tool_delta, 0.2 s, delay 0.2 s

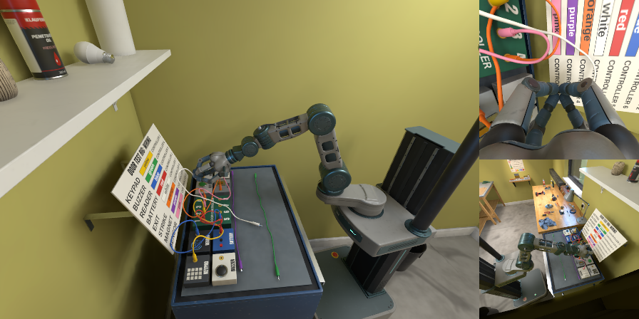R -190 583 753, -86 51 -8, -42 -61 68, 8, tips 0 -13 155, 12 0 156, 0 13 156, -12 0 156. Base. Camera 1676, -1 55 83, 100 1 0

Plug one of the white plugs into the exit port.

R497498502500500500492t500524484i463500470m500464471r536500470 B500500500
